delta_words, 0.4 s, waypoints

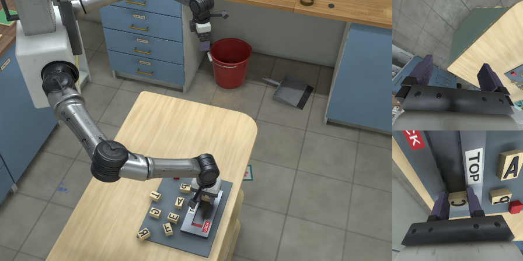R 18 1466 968, 0 100 0, -95 0 31, 38. L 8 1246 1586, 0 100 0, 21 0 -98, 94. Camera 2368, -1 75 66, 100 1 0

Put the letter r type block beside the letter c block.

R up 3 tipaway 0 open 10 L right 0
